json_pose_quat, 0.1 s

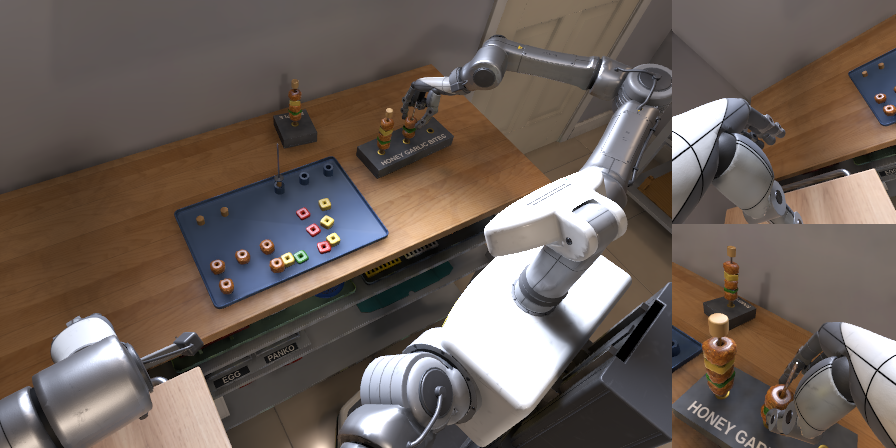R 564 -370 114, 3 34 -94, 100 -6 1, 16, tips 15 28 134, 17 74 135, 7 48 71, -11 45 64. L 360 504 324, 0 0 -100, -100 0 0, 104, tips 9 10 133, 25 -112 135, 6 -113 135, -11 -113 131. Camera 33 485 967, 39 -45 -80, -69 -72 6
{"right": {"position": [0.564, -0.370, 0.114], "rotation": [0.117, -0.716, -0.676, -0.128], "gripper": 0.016, "thumb": [0.015, 0.028, 0.134], "index": [0.017, 0.074, 0.135], "middle": [0.007, 0.048, 0.071], "ring": [-0.011, 0.045, 0.064]}, "left": {"position": [0.360, 0.504, 0.324], "rotation": [0.001, 0.707, -0.707, -0.001], "gripper": 0.104, "thumb": [0.009, 0.010, 0.133], "index": [0.025, -0.112, 0.135], "middle": [0.006, -0.113, 0.135], "ring": [-0.011, -0.113, 0.131]}}

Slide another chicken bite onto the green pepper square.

{"right": {"position": [0.564, -0.370, 0.112], "gripper": 0.001, "thumb": [0.015, 0.033, 0.133], "index": [0.017, 0.069, 0.134]}, "left": {"position": [0.359, 0.504, 0.324]}}
